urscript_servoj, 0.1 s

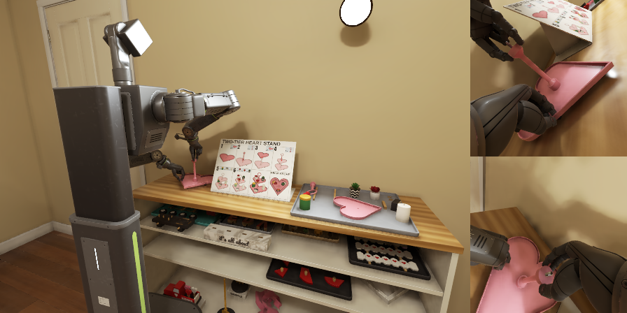R joints 95 20 -118 99 58 -58 87, 523 -23 147, -14 -2 -99, 98 12 -14, 25, tips 7 20 104, 21 57 105, 5 58 104, -8 35 48, -18 35 43. L joints 17 24 -34 94 47 -49 -28, 503 64 24, 15 -13 -98, -58 79 -20, 0, tips 12 -35 104, 20 -45 105, 5 -44 104, -9 -36 47, -18 -35 43. Torso joints 772. Base. Camera -690 -647 463, 93 29 -22, 29 -96 -2
servoj([1.6633, 0.3566, -2.0581, 1.7346, 1.0130, -1.0067, 1.5203]) # right
rq_move(176) # right
set_thumb([0.007, 0.020, 0.104]) # right
set_index([0.021, 0.057, 0.105]) # right
set_middle([0.005, 0.058, 0.104]) # right
set_ring([-0.008, 0.035, 0.048]) # right
set_little([-0.018, 0.035, 0.043]) # right
servoj([0.2893, 0.4133, -0.6000, 1.6353, 0.8157, -0.8512, -0.4862]) # left
rq_move(255) # left
set_thumb([0.012, -0.035, 0.104]) # left
set_index([0.020, -0.045, 0.105]) # left
set_middle([0.005, -0.044, 0.104]) # left
set_ring([-0.009, -0.036, 0.047]) # left
set_little([-0.018, -0.035, 0.043]) # left
set_torso([0.772])
set_base([0.000, 0.000, 0.0000])

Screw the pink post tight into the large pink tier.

servoj([1.6777, 0.3814, -2.0600, 1.7434, 1.0356, -0.9412, 1.3863]) # right
rq_move(168) # right
set_thumb([0.007, 0.019, 0.103]) # right
set_index([0.021, 0.060, 0.105]) # right
set_middle([0.005, 0.060, 0.104]) # right
set_ring([-0.008, 0.034, 0.048]) # right
servoj([0.2880, 0.4131, -0.6004, 1.6344, 0.8124, -0.8503, -0.4861]) # left
set_thumb([0.012, -0.034, 0.104]) # left
set_index([0.019, -0.046, 0.105]) # left
set_middle([0.005, -0.045, 0.104]) # left
set_ring([-0.009, -0.037, 0.047]) # left
set_base([0.000, 0.000, 0.0001])
